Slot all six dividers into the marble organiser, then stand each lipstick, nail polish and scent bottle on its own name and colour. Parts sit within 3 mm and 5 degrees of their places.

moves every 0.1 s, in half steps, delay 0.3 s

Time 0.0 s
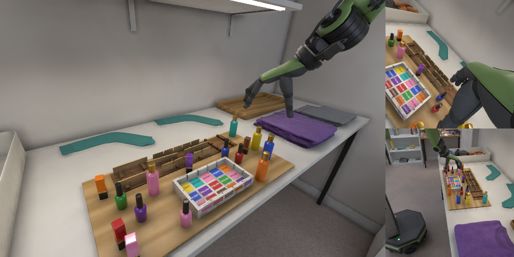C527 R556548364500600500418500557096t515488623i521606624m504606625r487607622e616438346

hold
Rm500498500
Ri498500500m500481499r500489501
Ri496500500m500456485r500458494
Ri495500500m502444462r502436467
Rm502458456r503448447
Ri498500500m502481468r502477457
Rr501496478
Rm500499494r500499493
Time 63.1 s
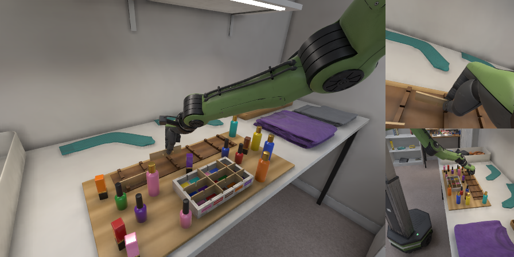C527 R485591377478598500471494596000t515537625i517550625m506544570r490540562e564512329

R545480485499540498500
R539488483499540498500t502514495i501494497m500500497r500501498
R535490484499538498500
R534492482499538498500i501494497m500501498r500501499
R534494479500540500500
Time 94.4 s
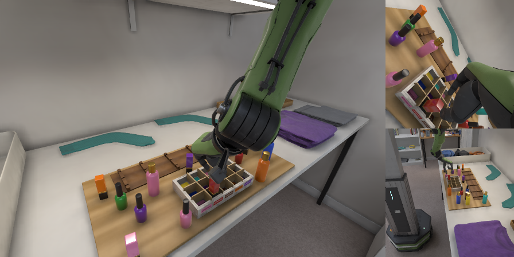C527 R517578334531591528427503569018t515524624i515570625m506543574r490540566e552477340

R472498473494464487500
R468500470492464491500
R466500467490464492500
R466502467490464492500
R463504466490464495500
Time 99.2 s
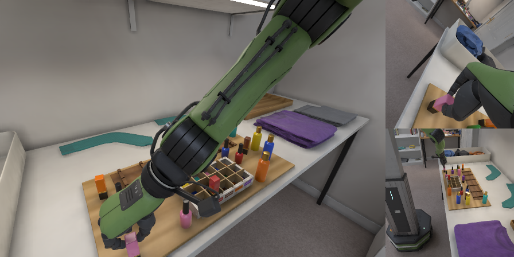C527 R477590297492598517410500457007t515531624i515562625m506544570r490540562e548493331

R503476524502524492500m500500497r500501497
R502484520502532492500
R505486520503536493500m500500497r500501498
R506484522504538495500
R508486525505538497500
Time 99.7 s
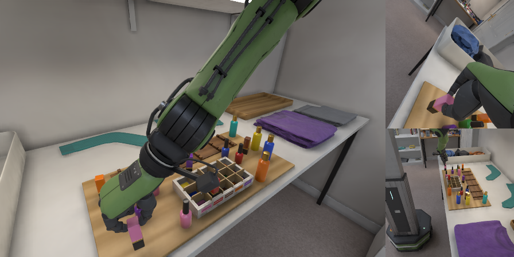C527 R477583302499598519407506464007t515531624i515562625m507544566r490541558e541483337

R512488528505538497500m500501498r500501499
R514488527504536500500
R514488527503538501500
R517488527504538502500
R519488531504538502500
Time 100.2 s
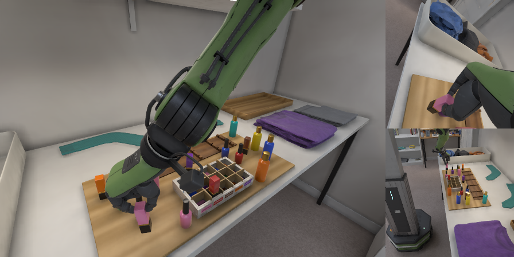C527 R480580308509597521401510496007t515531624i515562625m507545563r490542556e539480338

R521488532505536504500
R525488534505536504500
R531490535503536505500
R533490536504536507500
R538492536504536507500
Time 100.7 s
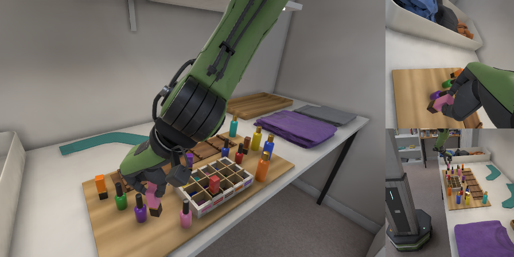C527 R485577316513597520405507529007t515531624i515562625m507545562r490543556e538476340

R543494537502536508500
R552496539500536507500
R558500538497536507500
R563506527497536507500
R563510516499534503500
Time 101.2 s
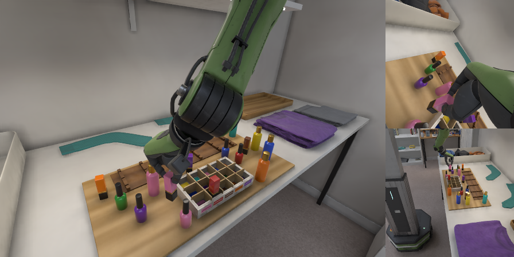C527 R493575324514597518417501556007t515531624i515562625m507545562r490543556e539472341

R558514503500528500500
R545514494499520498500
R526510493499512498500
hold
hold
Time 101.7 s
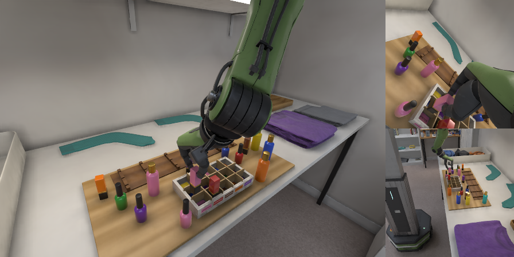C527 R509577330514598512438499579007t515531624i515562625m507545562r490543556e549474341

hold
hold
R498482492503498501500
R492464484507496500500
R479444468510490501500
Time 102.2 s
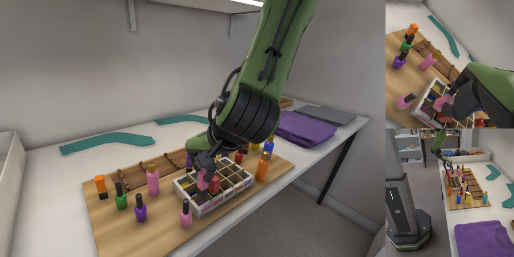C527 R511578329515598512441499581007t515531624i515562625m507545562r490543556e550475341

R466436455512484500500
R453440442507476500500
R442456435502472499500
R433478431496474500500
R432494434492478502500
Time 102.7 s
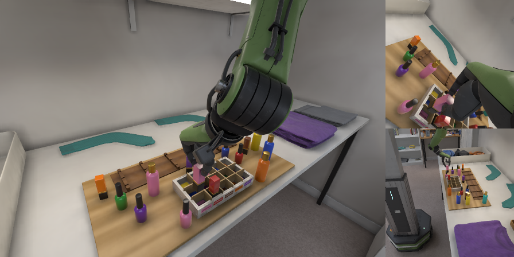C527 R506566323513597520434493575007t515531624i515562625m507545562r490543556e541470342

R444502445492486502500
R460504461494490501500
R480504479
hold
hold
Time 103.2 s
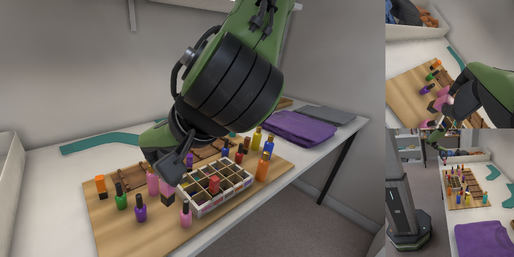C527 R491562308508598518422495562007t515531624i515562625m507545562r490543556e540478339

hold
R500498500
B500500499
B500500490
R500500500 B500500473
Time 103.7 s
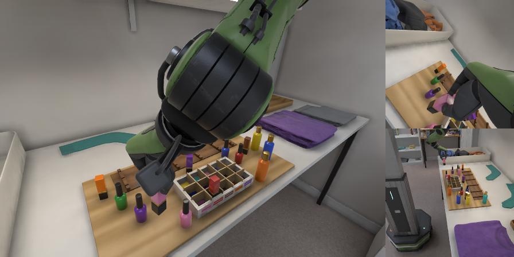C527 R489563305508598517421496561007t515531624i515562625m507545562r490543556e540481338

R501500502 B500500454
B500500441
R504500502 B500500435
B500500437
B500500447
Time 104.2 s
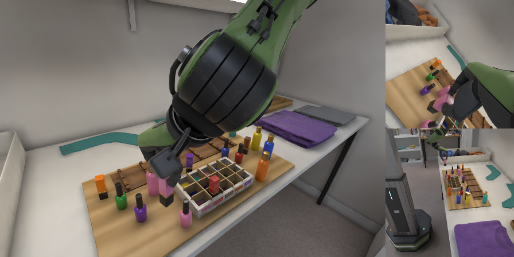C527 R495563313509598516426496567007t515531624i515562625m507545562r490543556e552481342

B500500463
B500500483
hold
R496500498
hold
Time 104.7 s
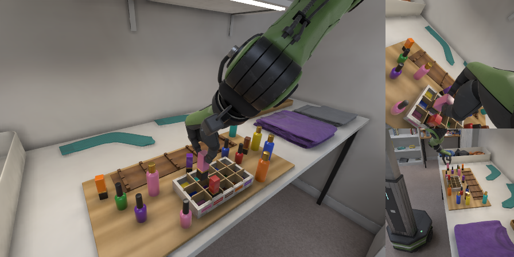C527 R512563329512598514440496580007t515531624i515562625m507545562r490543556e570481347

hold
hold
hold
R500508500e500508500
R499524498e500524500
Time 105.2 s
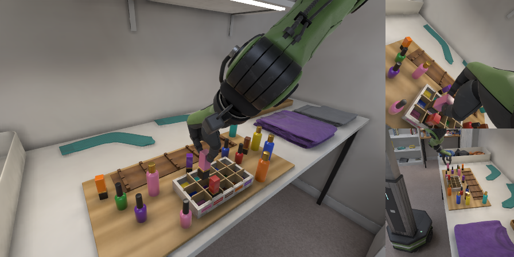C527 R511563329512598514440496580007t515531624i515562625m507545562r490543556e570481346

R499542498t501515496i503485495r500501500e502542499
R502552499e503552498
R502554499e505554497
R502548499e502548499
R501536497e497536502
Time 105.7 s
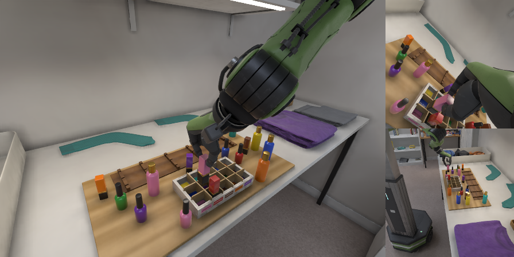C527 R511567329512598514440496580007t515531624i515562625m507545562r490543556e570486346

hold
R500504500
hold
hold
hold
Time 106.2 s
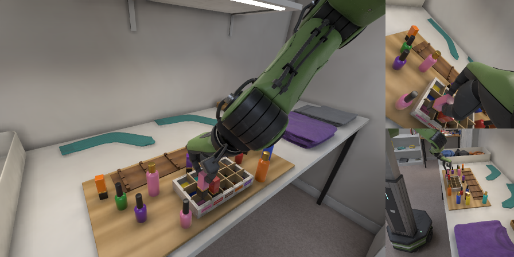C527 R511578329512598514440496580007t515532624i516562625m507545562r490544556e570496347

R497504499501498497500
R497510499501498495500
R498512501501502497500
R501516502498508501500t503515495
R499522503497506499500
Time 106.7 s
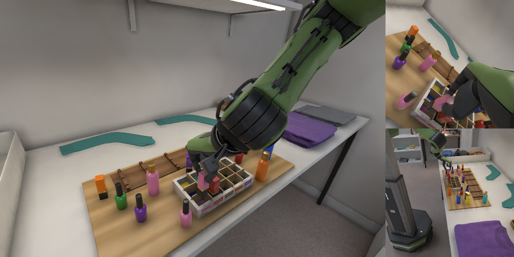C527 R511578329513598514439496579007t515532624i516562625m507545562r490544556e570497346

R499530503496504498500
R498534504496500498500
R498532504496500498500
R498520501
hold
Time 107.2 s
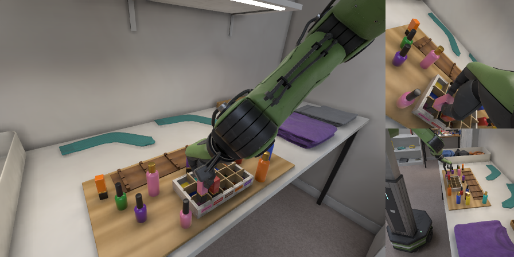C527 R511584330515598512442499582007t516532624i516562625m507545562r490544556e573504342

hold
R502500499500500500500
hold
hold
R500500500
hold
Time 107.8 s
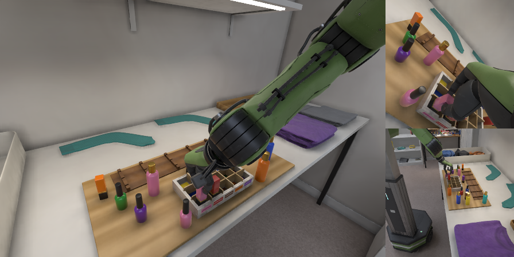C527 R511588330517598511442501581007t516532624i516562625m507545562r490544556e574506340

hold
Rt501507498i501492498
Rt500500501i500499500
Rt500499500i500502500
Rt500498500i500503500
Rt500497499i500504500
Rt500495500i500505500m500499503r500499502
Ri499504500m500499506r500499505
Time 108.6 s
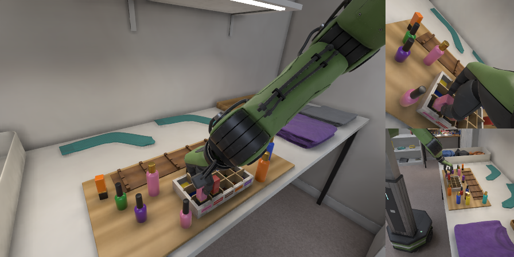C527 R511588330517598511442501581011t516529624i516564625m507545562r490544556e574506340

Rt500497500m500500507r500499505
Rm500500506r500499505
Rm500500506r500499505
R500496500500496500500m500499504r500498504
R500488500500490500500m499499503r500499503
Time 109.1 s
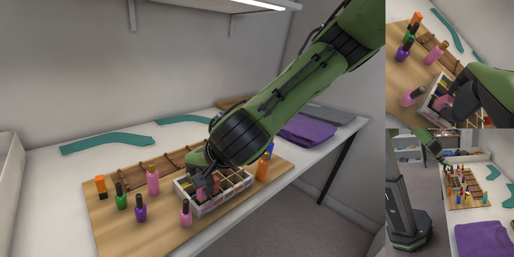C527 R511588330517598511442501582018t515524624i516569625m507544569r490542561e574506340

R499480498500482500500
R500472496500478500500
R493466488501480502500
R478460476502486503500
R456462470504498507500
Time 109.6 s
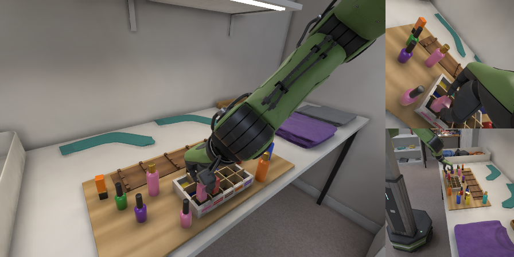C527 R511585330515598512435501576017t515524624i516569625m506543574r490541566e573502343

R433470475505514509500
R415482483505522509500
R402492492502522508500
R393500501500520507500
R390506508497520507500
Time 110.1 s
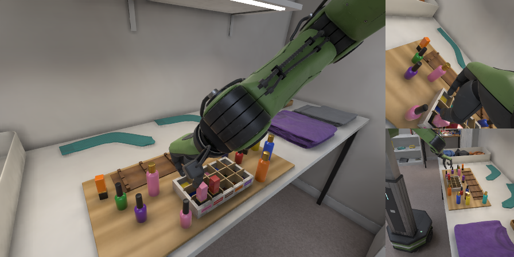C527 R498576324510598515436495576017t515524624i516569625m506543574r490541566e567508340

R393510513494522506500
R395512519493522504500
R396516525493522504500
R399516530491522505500
R406518533492516507500
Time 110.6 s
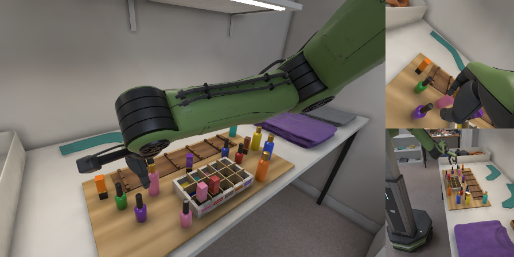C527 R471578326509599510452496587017t515524624i516569625m506543574r490541566e549524325

R413518538492508507500
R430516540496500505500
R449512535499496505500
R470506527
hold
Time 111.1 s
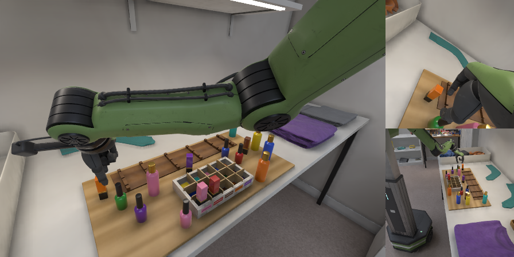C527 R447583333506600502462501592017t515524624i516569625m506543574r490541566e528526315

hold
hold
hold
R500500500
hold
